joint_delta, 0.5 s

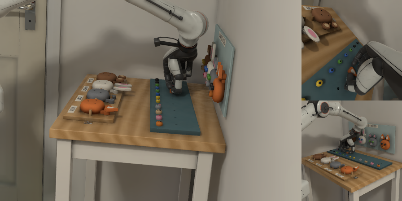R joints 13 57 56 16 84 -134, 772 -29 2, 7 -1 -100, 16 99 0, 16, tips 24 40 155, 25 93 156, 9 62 105, -14 57 93, -30 55 85. Torso joints 435. Base. Camera 6 -1567 460, 39 88 -28, 92 -38 8

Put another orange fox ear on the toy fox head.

R501499502501498499491t500505500i501492500m500500500r500500500l500500500 B500500500
